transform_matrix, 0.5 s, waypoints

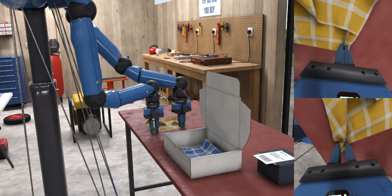R 395 -80 14, 1 0 -100, 100 -9 1, 17. L 558 -45 14, 0 0 -100, 99 16 0, 4. Base. Camera -19 -1519 527, 25 94 -22, 96 -27 -5
right matrix: 0.093 0.996 0.012 0.395 0.996 -0.093 0.000 -0.080 0.001 0.012 -1.000 0.014; gripper: 0.017
left matrix: -0.163 0.987 0.004 0.558 0.987 0.163 0.002 -0.045 0.001 0.005 -1.000 0.014; gripper: 0.004
base: 0.000 0.000 0.000

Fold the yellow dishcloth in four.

right matrix: 0.089 0.996 -0.001 0.393 0.996 -0.089 -0.003 -0.081 -0.003 -0.001 -1.000 0.009; gripper: 0.004
left matrix: -0.162 0.987 0.004 0.559 0.987 0.162 0.004 -0.044 0.004 0.005 -1.000 0.010; gripper: 0.005
